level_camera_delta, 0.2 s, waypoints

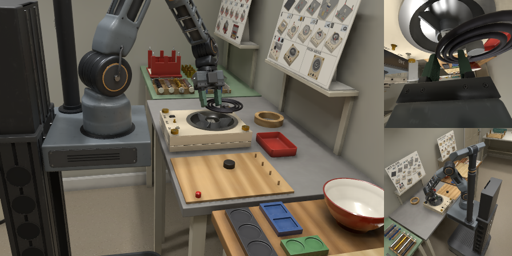R 82 380 1104, 15 87 -46, 96 -2 29, 40. Base. Camera 501, 2 40 92, 100 -5 0

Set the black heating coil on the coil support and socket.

R466503482500507500490 B500500500
